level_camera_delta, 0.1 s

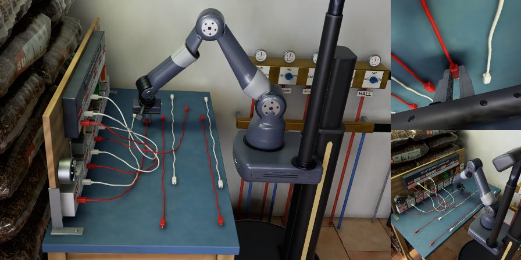R -144 879 1721, -3 87 50, -100 0 -6, 13. Base. Camera 900, 3 47 88, 100 -6 0

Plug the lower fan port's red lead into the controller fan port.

R500457496500494500487 B500500500
